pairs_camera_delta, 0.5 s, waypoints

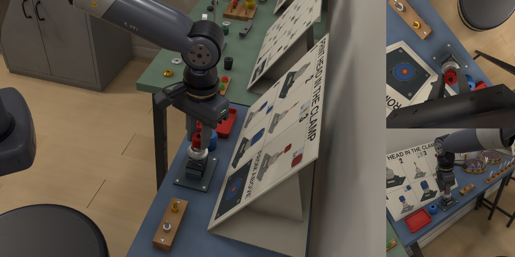R 11 23 790, -3 76 65, -76 -44 48, 27. Camera 638, 3 -76 -65

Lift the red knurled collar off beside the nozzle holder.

position x=+0 y=-1 z=-1 rotation rx=+1.5 ry=-46.3 rz=-40.0 grip=-27
